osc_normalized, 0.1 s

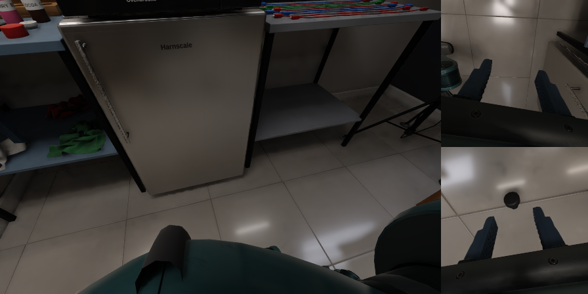R 143 -408 91, 19 -6 -98, -2 100 -7, 50. L 456 352 680, 0 -1 -100, 99 -15 0, 60. Base. Head -13 46. Camera 108 -18 950, 68 -16 -72, -23 -97 0

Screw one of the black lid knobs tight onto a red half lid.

[0.004, -0.006, -0.061, 0.000, 0.000, 0.000, 0.09, 0.000, 0.000, 0.000, 0.000, 0.000, 0.000, -0.10, 0.000, 0.000, 0.000, 0.000, 0.000]
